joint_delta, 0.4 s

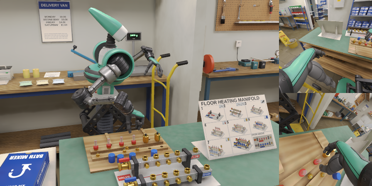R joints -51 10 85 116 97 -100 -77, 39 -518 114, 0 0 -100, 87 49 0, 42, tips 15 18 124, 23 75 125, 6 76 125, -10 40 66, -22 39 60. L joints 45 45 -33 129 89 -76 27, 336 22 263, -39 -38 -84, -66 75 -3, 96, tips 15 12 123, 21 -106 124, 4 -106 125, -13 -107 122, -28 -104 102. Torso joints 296. Base. Camera -313 -1709 724, 29 90 -31, 95 -30 1

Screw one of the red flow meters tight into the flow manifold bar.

R516485459474462524459485t500508500i500493500m500491500l500500500
